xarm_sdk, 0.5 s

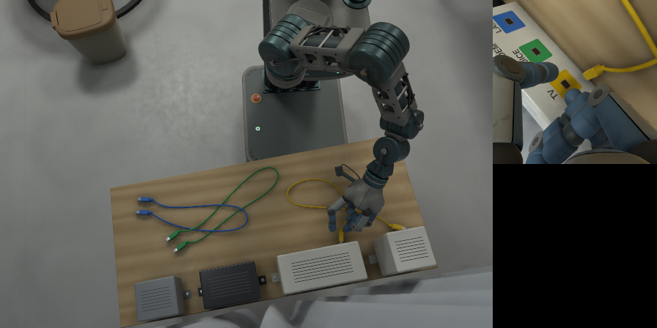R 638 66 59, 63 -38 -68, 22 93 -31, 17, tips 0 -39 157, -23 0 95, 0 -3 147, 15 0 124. Base. Camera 818 -159 1211, -32 -4 -95, 4 100 -5
arm.set_servo_cartesian([637.7, 65.5, 59.5, -155.7, 41.8, -176.7])
arm.set_gripper_position(88)
arm.move_thumb(0.0, -38.6, 157.4)
arm.move_index(-23.2, 0.0, 95.2)
arm.move_middle(0.0, -3.0, 147.4)
arm.move_ring(15.4, 0.0, 124.4)
base.move(0.0, 0.0, 0.0)

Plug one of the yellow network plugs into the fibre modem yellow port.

arm.set_servo_cartesian([637.3, 69.2, 46.0, -146.7, 40.2, -172.0])
arm.set_gripper_position(83)
arm.move_thumb(0.0, -38.7, 157.4)
arm.move_index(-23.6, 0.0, 98.3)
arm.move_middle(0.0, -3.8, 146.2)
arm.move_ring(17.7, 0.0, 121.3)
